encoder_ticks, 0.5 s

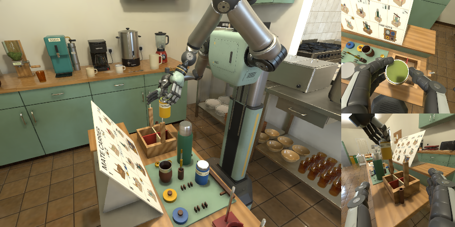R joints -21 36 13 111 -53 27 115, 448 -199 188, 50 87 -3, 87 -50 -1, 126, tips 0 -75 145, 23 74 147, 0 74 147, -23 74 147. L joints 133 0 -120 124 -70 -10 -49, 511 34 306, 63 13 -76, 20 -98 0, 47, tips 0 31 145, 23 -18 144, 0 -33 147, -23 -33 147. Torso joints 771. Base. Camera 851 810 682, -38 -79 -48, -90 43 0
1814,2453,2196,3316,1444,2360,3361,126,0,-75,145,23,74,147,0,74,147,-23,74,147,3558,2043,687,3461,1256,1936,1486,47,0,31,145,23,-18,144,0,-33,147,-23,-33,147,771,0,0,2048

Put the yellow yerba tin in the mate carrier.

1812,2453,2196,3315,1444,2361,3358,126,0,-75,145,23,74,147,0,74,147,-23,74,147,3397,1963,592,3411,1264,1786,1544,31,0,10,139,23,-19,144,0,-15,143,-23,-16,143,772,0,0,2048
